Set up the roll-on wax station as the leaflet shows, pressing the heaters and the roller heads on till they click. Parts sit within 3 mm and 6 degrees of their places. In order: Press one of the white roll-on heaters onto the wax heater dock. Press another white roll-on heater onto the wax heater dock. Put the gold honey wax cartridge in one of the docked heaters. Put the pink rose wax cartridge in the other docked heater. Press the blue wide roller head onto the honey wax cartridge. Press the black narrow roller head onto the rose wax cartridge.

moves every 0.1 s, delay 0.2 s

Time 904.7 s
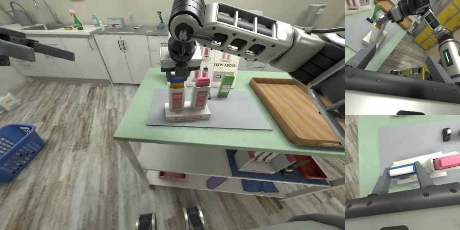C546 R506555349495585553600500510053e578524310 L443522312594533510522466409110e383555255

R503467498
R507465504499501500495
R515486520498502500500
R523510534499502500500
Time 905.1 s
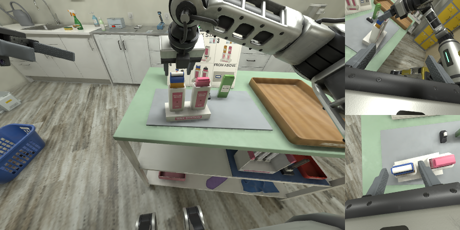C546 R506546348495585553600500510066e577520309 L443522312594533510522466409110e383555255

R528525540499502500500
R529527539499502500496
R532528534499502500500
R535529531499502500500
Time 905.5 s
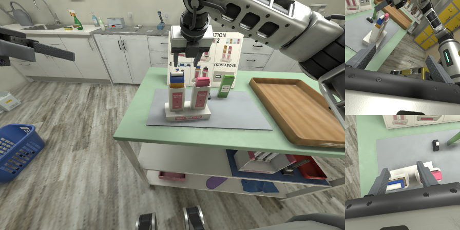C546 R515547360496586551600500507061e581522308 L443522312594533510522466409110e382555255

R539529526499502500500
R541529522500502500496
R541530518500502500500
R540532515499502500500
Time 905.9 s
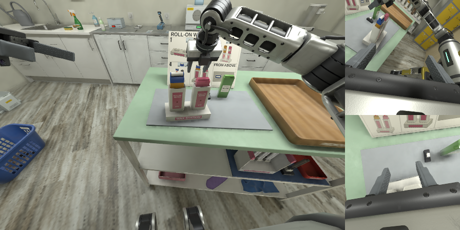C546 R530559374498587549600500504057e588528306 L443522312594533510522466409110e382555255

R534537512
R526541509499502500497
R515536504
R506526502
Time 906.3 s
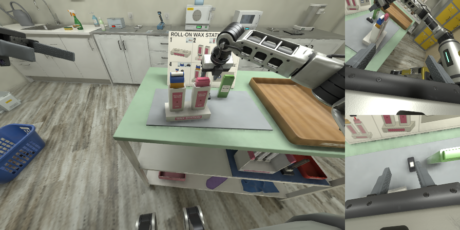C546 R546574381499588548600500502053e596535302 L443522312594533510522466409110e382555255

R501514500
hold
R500500500
hold
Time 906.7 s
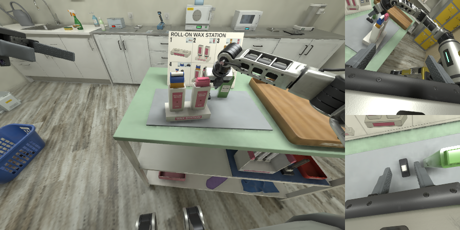C546 R551585382500588547600500500050e597540301 L443522312594533510522466409110e382555255

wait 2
R500508500499501499500
R500517500
R500523500
R501523499e500506499
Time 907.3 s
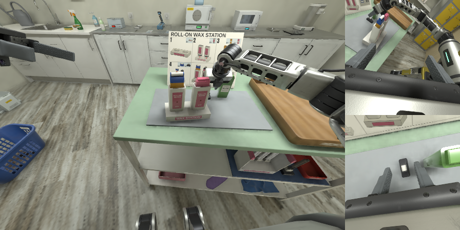C546 R551587382500588547600500499050e597540301 L443522312594533510522466409110e382555255

R500520499
R500515500500500500486
R500509500
R500504500
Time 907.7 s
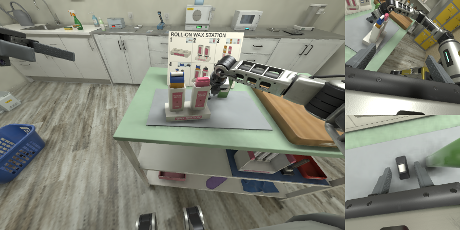C546 R551596382501588547600499499050e596543301 L443523312594533510522466409110e382555255

hold
hold
R500500500500500500477
hold
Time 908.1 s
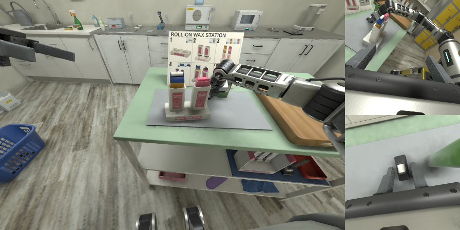C546 R551599382501588547600499499036e596544301 L443523312594533510522466409110e382555255

hold
hold
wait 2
R500487500
R500473500
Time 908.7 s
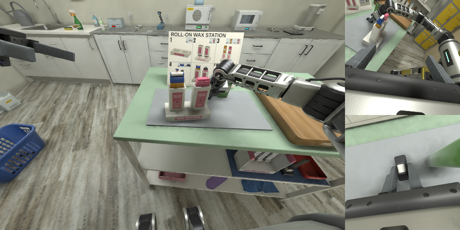C546 R551599382501588547600499499023e596544301 L443523312594533510522466409110e382555255

R500460500
R500453500
R500448500
R499447499
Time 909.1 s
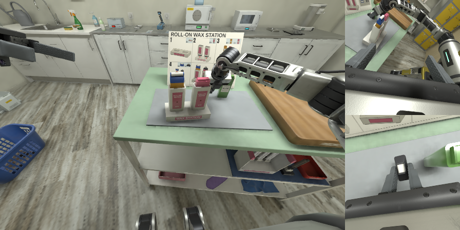C546 R551586382501588547600499499023e597541301 L443523312594533510522466409110e382555255

R497453496
R496460494500499500500
R495473493500495500500
R494483493500491500500
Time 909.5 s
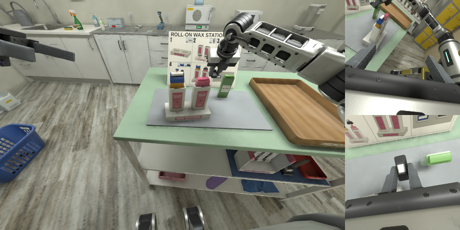C546 R550565381501588547600500500023e596532302 L443523312594533510522466409110e383555255

R495491493500487500500
R494492493500484500500
R494493493500482500500
R494494493500482500500
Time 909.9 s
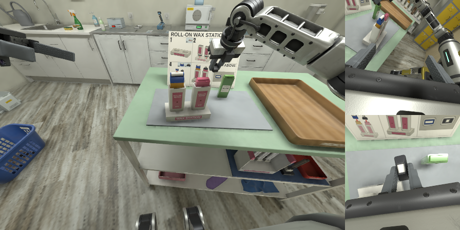C546 R548557377494588546599499515023e598529301 L443523312594533510522466409110e383555255

R493495492500482500500
R493494491500481501500
R493495490500481501500
R492496489500482500500
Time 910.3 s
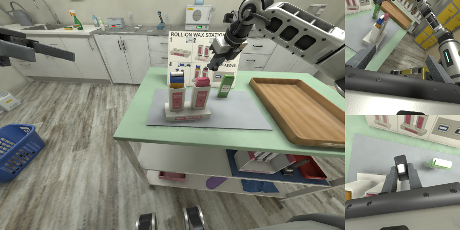C546 R545555374481588543591499541023e600529299 L443523312594533510522466409110e382555255

R492496489500482500500e502497499
R492496488499482500500
R493496488499482500500
R492497488500482500500
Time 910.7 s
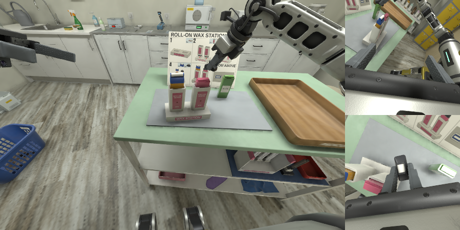C546 R541553369470588536576499565023e602530298 L443523312594533510522466409110e383555255

R492496488500482500500
R491496486500482500500
R490495485500482500500
R490496484500482500500
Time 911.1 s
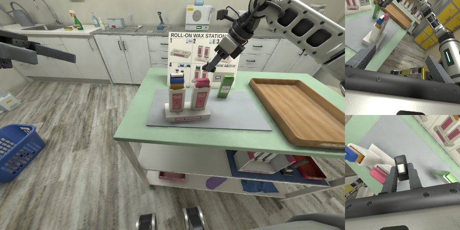C546 R538552364461588526556500583023e602530298 L443524312594533510522466409110e382555255

R491496484500481500500
R492497485500481500500
R493498487500482500500
R494499489500482500500
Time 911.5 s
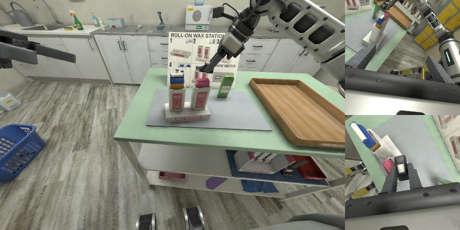C546 R534550357456588515530499595023e602530298 L443524312594533510522466409110e382555255

R495500490499482500500
R496501491499482500500
R497503493500485500500
R497504495500489500500
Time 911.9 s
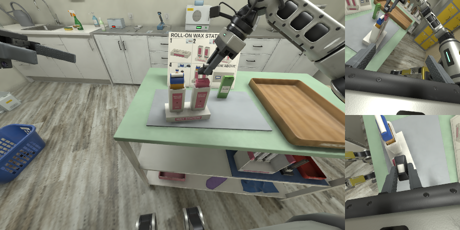C546 R532550352453588502504500600023e599531300 L443523312594533510522466409110e382555255

R499503497500494500500
R500501499
hold
hold
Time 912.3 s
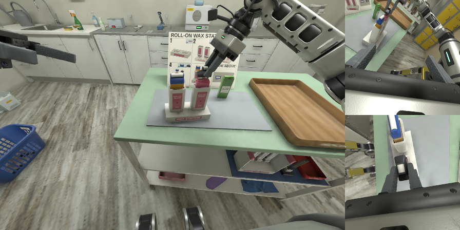C546 R531551350453588495489499599023e598531301 L443524312594533510522466409110e382555255

R500503500
R500506500500500499500
R501508500
R500508500
R500508500
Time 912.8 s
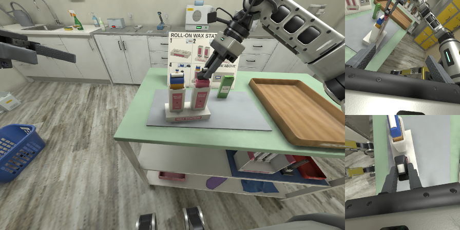C546 R531553350454589495489500599023e598532301 L443524312594533510522466409110e382555255

R500508500
R500510500499500500500
R501514500498500499500
R501516500497500498500
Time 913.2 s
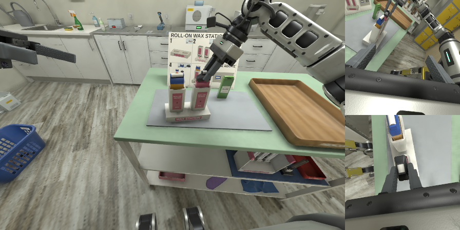C546 R531555350454588496489499599023e598533301 L443523312594533510522466409110e382555255

R501517500497500498500
hold
hold
R500508500499500498500
R500504500500500498500
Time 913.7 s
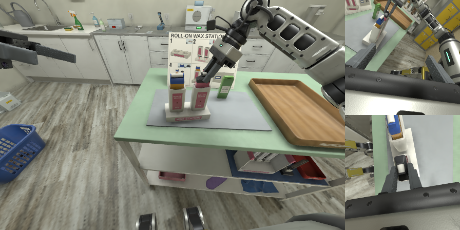C546 R531556351453588495489500599023e598534301 L443524312594533510522466409110e383555255

R500502500501500499500
R501500500
hold
hold
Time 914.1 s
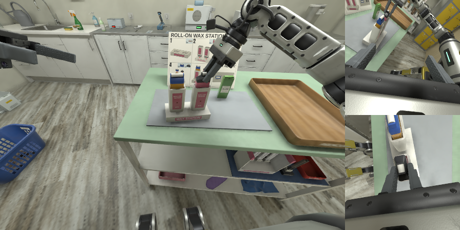C546 R531556350454588496489499599023e599534300 L443523312594533510522466409110e382555255

R500500500
hold
R500500500500500500515
hold
R500498500
R501489500
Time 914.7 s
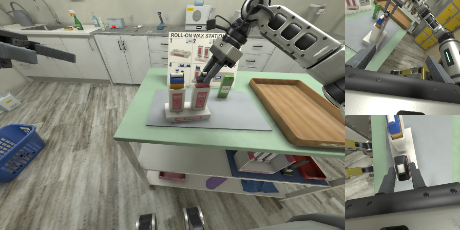C546 R531556350454589496489499599038e599534300 L443523312594533510522466409110e382555255

R503479500500500500510
R506470499
R508466495500500500509
R511466485
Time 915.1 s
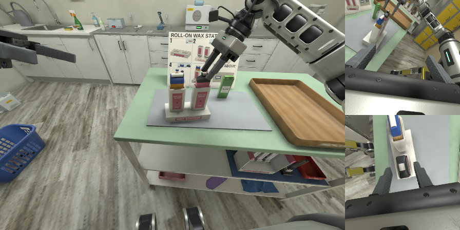C546 R532550350454589496489499599048e598532301 L443523312594533510522466409110e382555255

R514470477500500499503
R512478477
R508486482500500500500
R504493491
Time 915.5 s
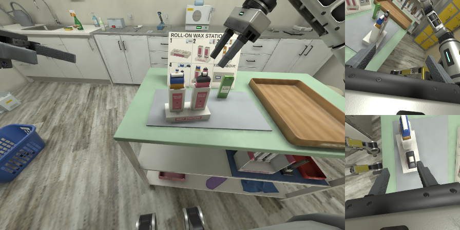C546 R537536343454589496490499599060e600526299 L443523312594533510522466409110e382555255

hold
R500500500
hold
hold
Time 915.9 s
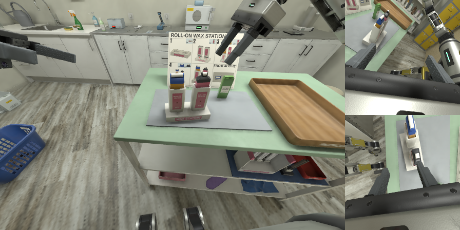C546 R539533340454589496490499599060e603525297 L443523312594533510522466409110e382555255

hold
hold
hold
hold
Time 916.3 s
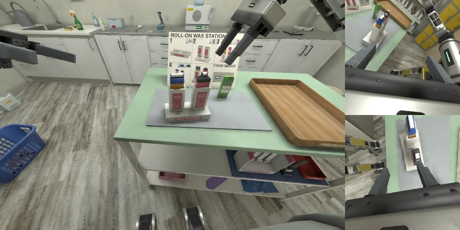C546 R539533340454589496490499599060e603525297 L443523312594533510522466409110e382555255

hold
hold
hold
hold
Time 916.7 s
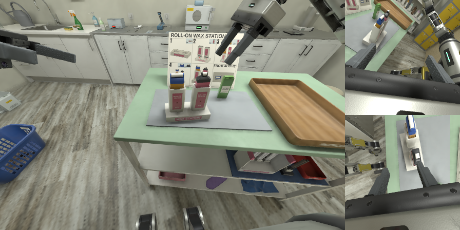C546 R539533340454589496490499599060e603525297 L443523312594533510522466409110e382555255

done
